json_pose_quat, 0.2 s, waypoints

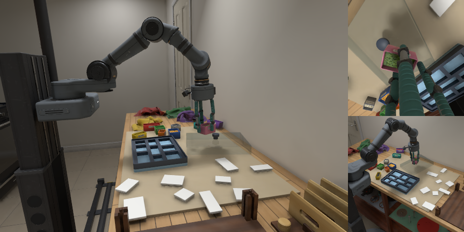R 654 -112 117, 6 2 -100, -3 -100 -2, 54. Base. Camera 359 -1012 396, 16 96 -23, 98 -18 -3
{"arm": {"position": [0.654, -0.112, 0.117], "rotation": [0.012, -0.999, 0.015, -0.032], "gripper": 0.054}, "base": [0.000, 0.000, 0.000]}

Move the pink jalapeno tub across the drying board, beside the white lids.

{"arm": {"position": [0.634, -0.162, 0.118], "rotation": [0.010, -0.999, -0.042, -0.026], "gripper": 0.048}}
